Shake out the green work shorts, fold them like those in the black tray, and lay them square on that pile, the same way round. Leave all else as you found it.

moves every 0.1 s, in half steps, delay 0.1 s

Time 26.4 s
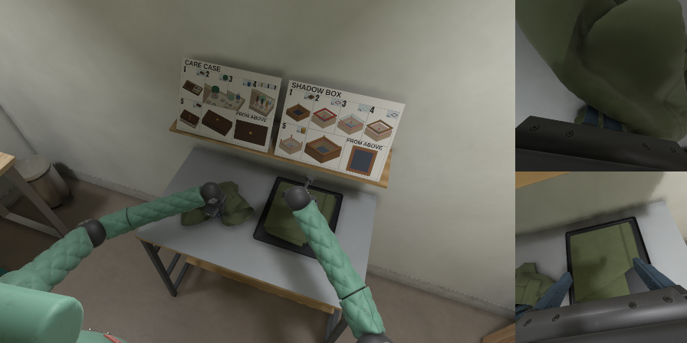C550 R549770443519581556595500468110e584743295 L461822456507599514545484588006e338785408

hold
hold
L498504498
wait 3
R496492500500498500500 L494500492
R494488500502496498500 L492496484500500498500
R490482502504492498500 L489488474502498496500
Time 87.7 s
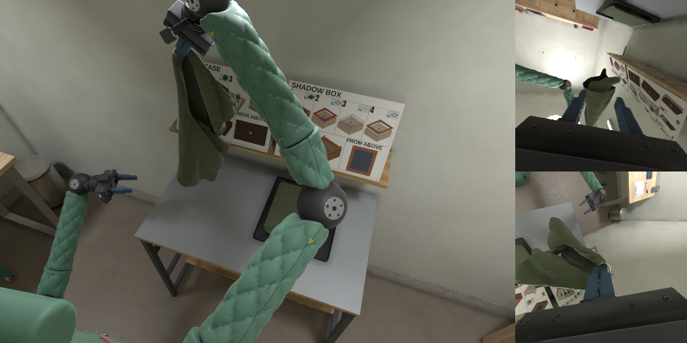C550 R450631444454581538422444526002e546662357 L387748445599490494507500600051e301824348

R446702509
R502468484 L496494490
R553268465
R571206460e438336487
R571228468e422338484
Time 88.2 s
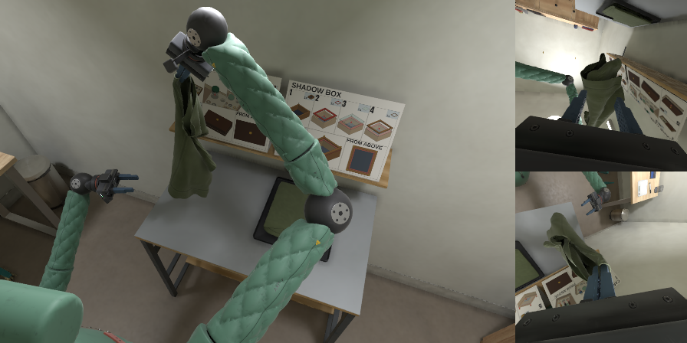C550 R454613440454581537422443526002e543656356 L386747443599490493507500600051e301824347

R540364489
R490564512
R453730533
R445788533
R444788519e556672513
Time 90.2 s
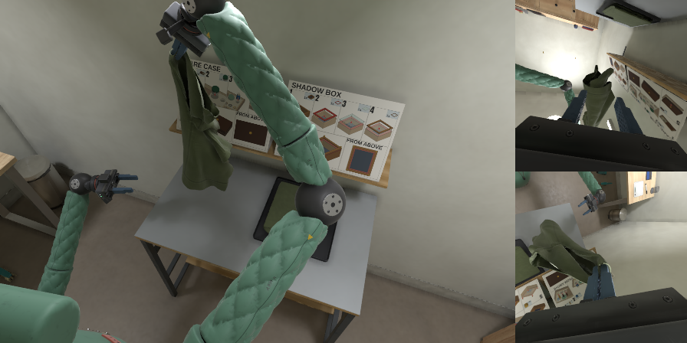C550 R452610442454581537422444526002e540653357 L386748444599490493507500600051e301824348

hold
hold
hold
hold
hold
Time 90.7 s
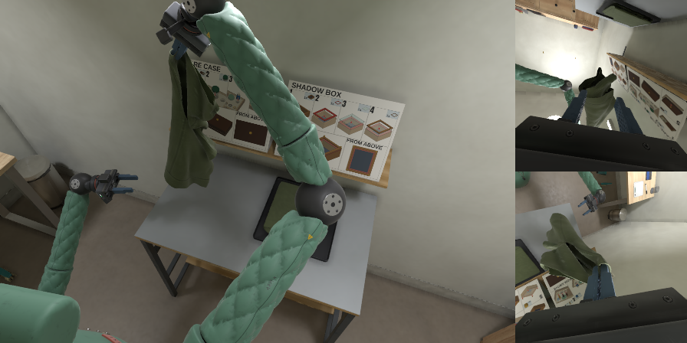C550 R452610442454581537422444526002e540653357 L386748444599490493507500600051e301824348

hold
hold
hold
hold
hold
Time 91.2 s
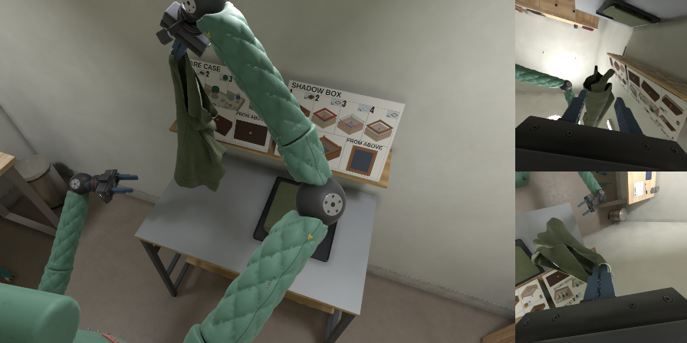C550 R452610442454581537422444526002e540653357 L386748444599490493507500600051e301824348

hold
hold
hold
hold
hold
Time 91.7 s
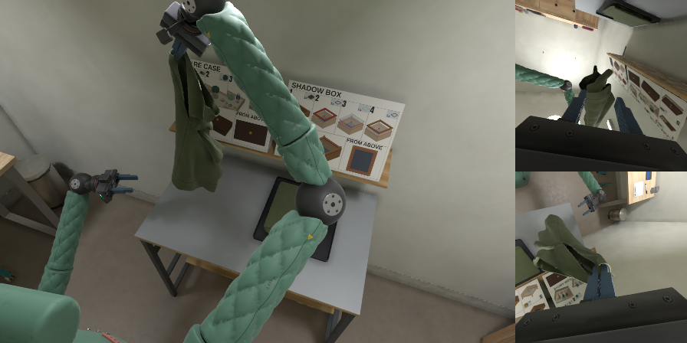C550 R452610442454581537422444526002e540653357 L386748444599490493507500600051e301824348

hold
hold
hold
hold
hold
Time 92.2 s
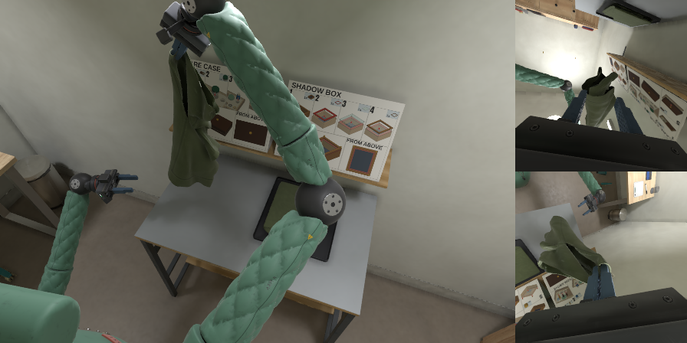C550 R452610442454581537422444526002e540653357 L386748444599490493507500600051e301824348

hold
hold
hold
hold
hold
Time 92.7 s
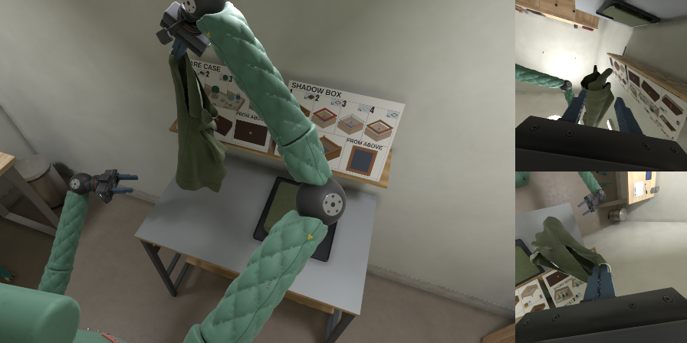C550 R452610442454581537422444526002e540653357 L386748444599490493507500600051e301824348

hold
hold
hold
hold
hold
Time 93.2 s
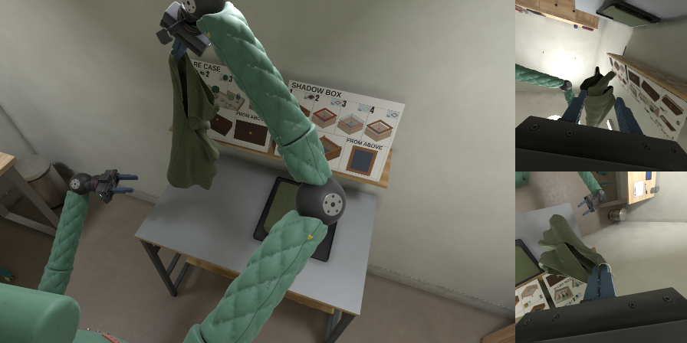C550 R452610442454581537422444526002e540653357 L386748444599490493507500600051e301824348

hold
hold
hold
hold
hold
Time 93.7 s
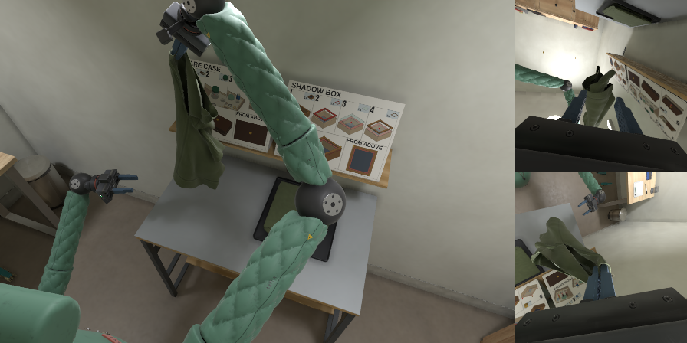C550 R452610442454581537422444526002e540653357 L386748444599490493507500600051e301824348

hold
hold
hold
hold
hold
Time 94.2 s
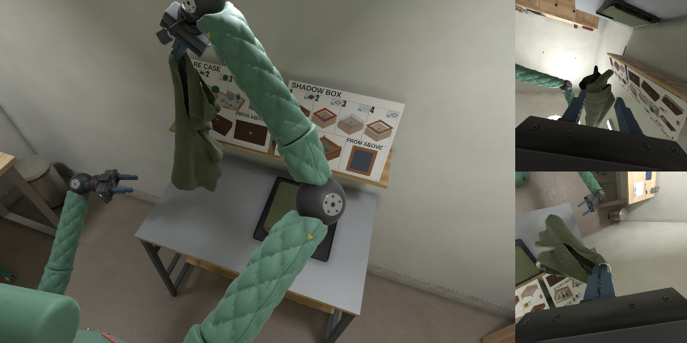C550 R452610442454581537422444526002e540653357 L386748444599490493507500600051e301824348

hold
hold
hold
hold
hold
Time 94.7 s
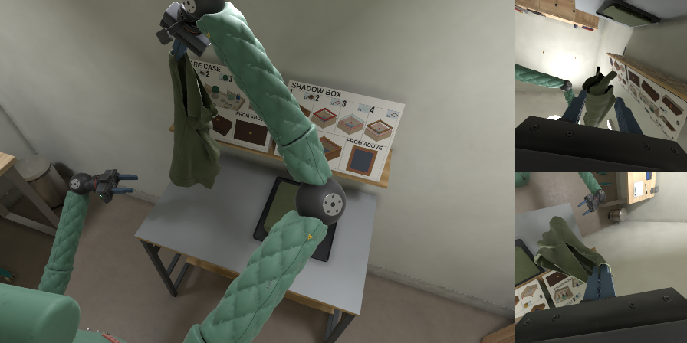C550 R452610442454581537422444526002e540653357 L386748444599490493507500600051e301824348

hold
hold
hold
hold
hold
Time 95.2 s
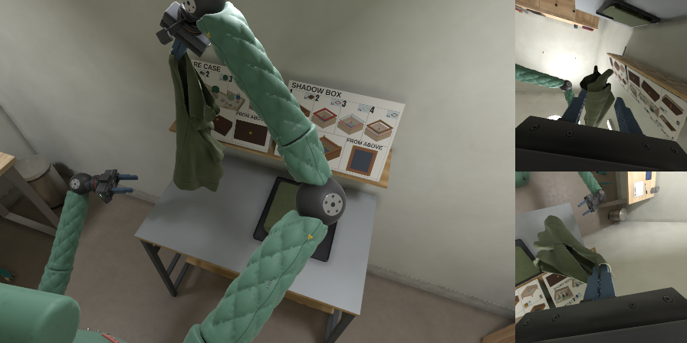C550 R452610442454581537422444526002e540653357 L386748444599490493507500600051e301824348

hold
hold
hold
hold
hold
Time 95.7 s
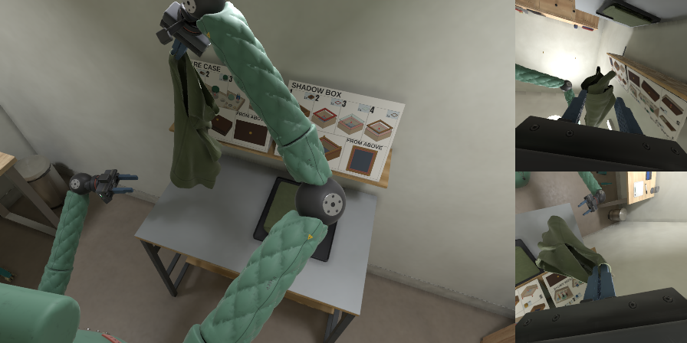C550 R452610442454581537422444526002e540653357 L386748444599490493507500600051e301824348

hold
hold
hold
hold
hold
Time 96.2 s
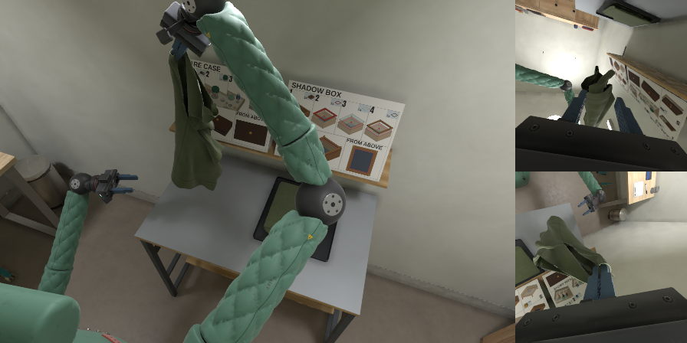C550 R452610442454581537422444526002e540653357 L386748444599490493507500600051e301824348

hold
hold
hold
hold
hold
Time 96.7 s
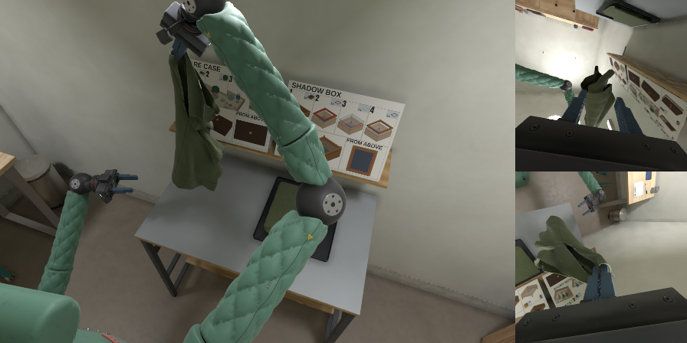C550 R452610442454581537422444526002e540653357 L386748444599490493507500600051e301824348

hold
hold
hold
hold
hold
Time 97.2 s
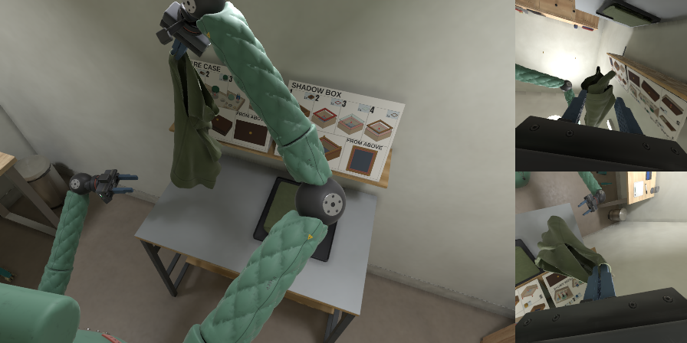C550 R452610442454581537422444526002e540653357 L386748444599490493507500600051e301824348

hold
hold
hold
hold
hold
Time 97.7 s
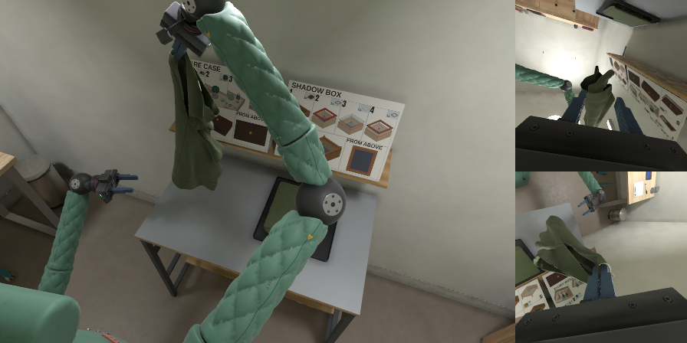C550 R452610442454581537422444526002e540653357 L386748444599490493507500600051e301824348

hold
hold
hold
hold
hold
hold
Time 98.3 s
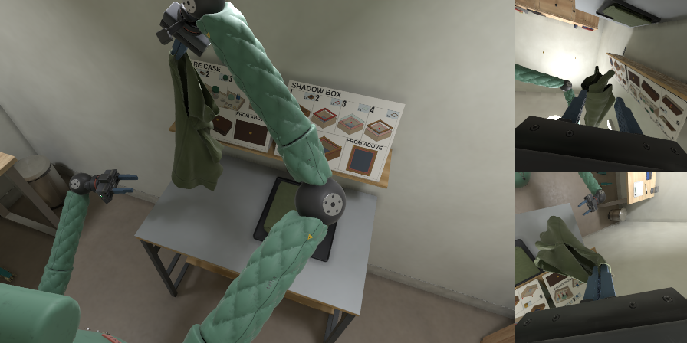C550 R452610442454581537422444526002e540653357 L386748444599490493507500600051e301824348

hold
hold
hold
hold
hold
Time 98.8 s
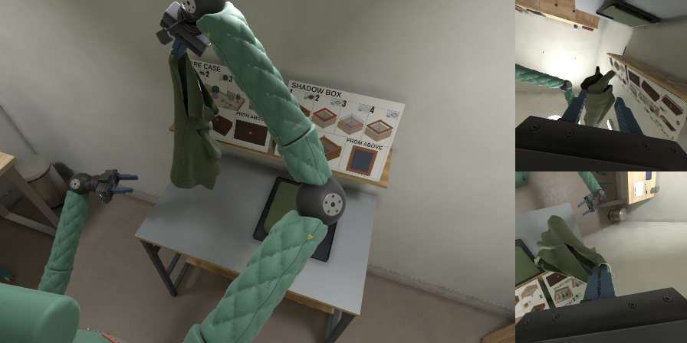C550 R452610442454581537422444526002e540653357 L386748444599490493507500600051e301824348

hold
hold
hold
hold
hold
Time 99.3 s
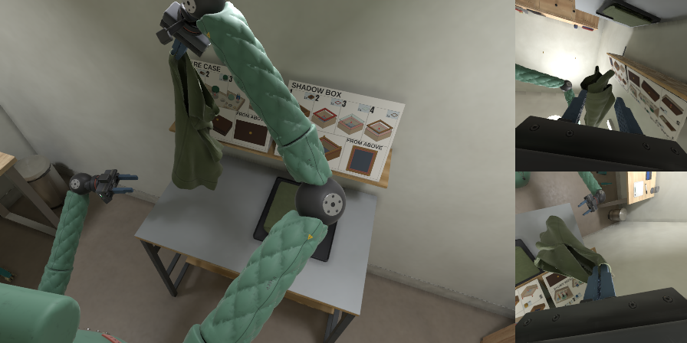C550 R452610442454581537422444526002e540653357 L386748444599490493507500600051e301824348

hold
hold
hold
R502494494498504502500
R502494494496506504500
R502494496494510506500
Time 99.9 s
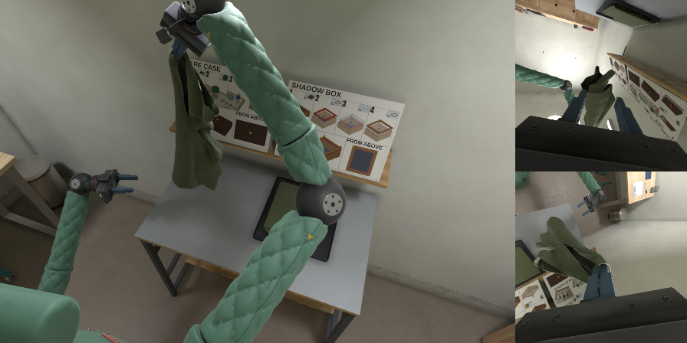C550 R452610442454581537423443529002e540653357 L386748444599490493507500600051e301824348

R502494496492514506500
R500492496492518508500
R500490496490520510500
R502490496488522512500
R502490494486526512500
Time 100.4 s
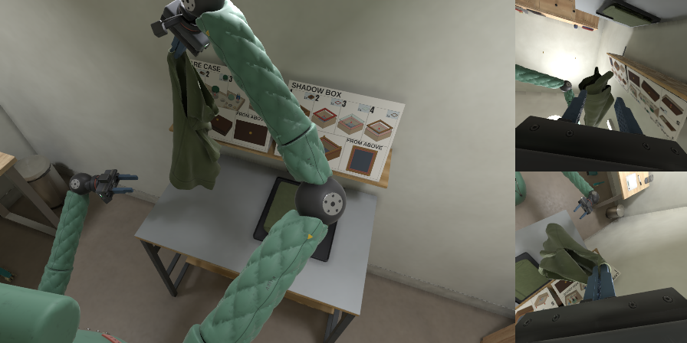C550 R452609442454581537435441547002e540651357 L386748444599490493507500600051e301824348

R502488496484530514500
R500486496482532516500
R500486496482532516500
R500488494482532516500
R502488494482532516500
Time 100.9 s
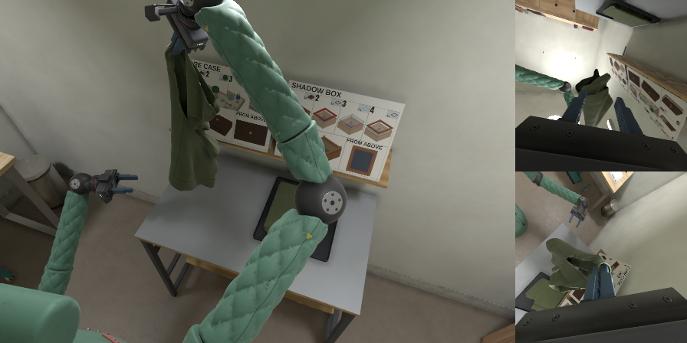C550 R451607442454581537456443570002e540649355 L386748444599490493507500600051e301824348

R502490496482532516500
R500488496482532516500
R500488496482532516500
R500486496484532514500
R502488496484534514500
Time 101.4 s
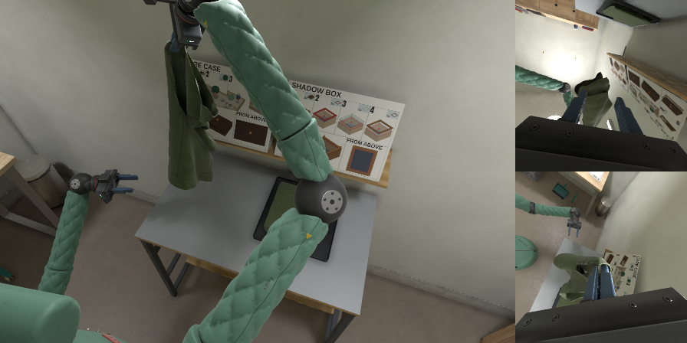C550 R451605442454581537489454588002e539646354 L386748444599490493507500600051e301824348

R502488496482532516500
R502488496482532516500
R500488496482532516500
R500488494484532516500e494488498
R500488494482532516500
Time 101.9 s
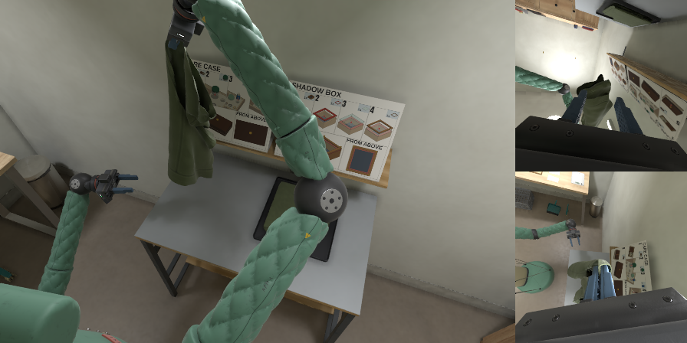C550 R451603442454581537517468593002e539642352 L386748444599490493507500600051e301824348

R502488494484532516500
R500486496482532516500
R500488496482532516500
R500488496482532516500
R502488496484532516500
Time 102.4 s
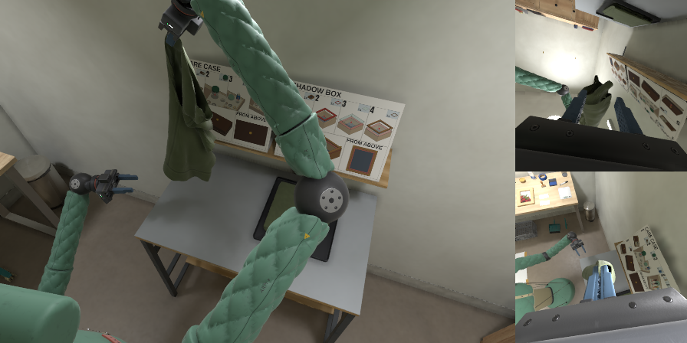C550 R450601442454581537547487587002e538639350 L386748444599490493507500600051e301824348

R502488496484532514500
R500488496482532514500
R500488496482532516500
R500486496482534516500
R502488496482534516500
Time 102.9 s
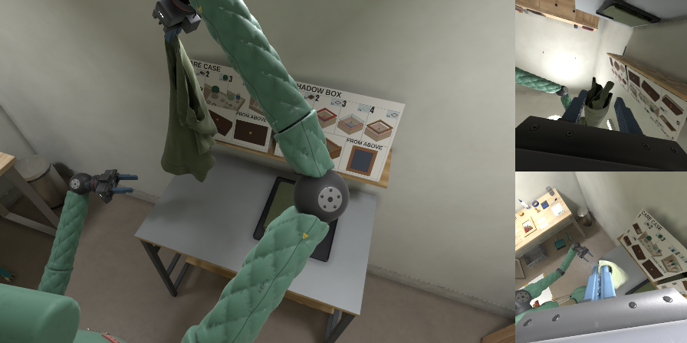C550 R450599443454581537572510568002e537636349 L386748444599490493507500600051e301824348

R502488494484532516500
R502488496484532516500
R502488496482532516500
R500488494484530514500
R500490494484528514500
